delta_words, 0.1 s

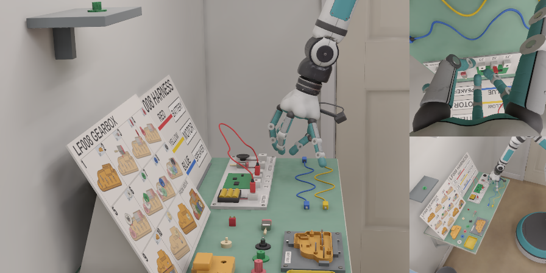R 184 442 1622, -34 94 3, -88 -30 -37, 24, tips 0 -20 146, 113 -36 129, 12 16 147, -12 16 146, -109 -35 132. Camera 521, -1 24 97, 100 4 0

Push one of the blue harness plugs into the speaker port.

R right 11 down 1 away 24 tipaway 7 ccw 12 tipright 8 open 1t500500500i500500501m500500499r500500500l496499496
